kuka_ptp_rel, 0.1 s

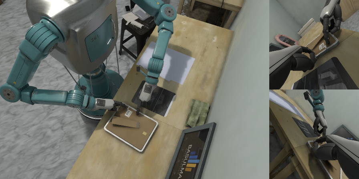R joints -21 41 -2 134 38 -39 -6, 369 -222 6, 25 16 -96, 81 51 29, 0, tips 33 78 94, 28 110 121, 6 40 64. L joints 74 13 -93 84 64 -30 1, 483 -112 10, 6 -20 -98, -28 94 -21, 0, tips 33 -78 94, 28 -110 121, 6 -40 64. Torso joints 235. Camera 683 -482 942, -27 40 -88, 83 56 -1

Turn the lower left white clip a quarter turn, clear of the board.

L: PTP_REL {A1 -0.34, A2 -0.16, A3 -0.14, A4 -0.54, A5 0.08, A6 0.38, A7 -0.43}
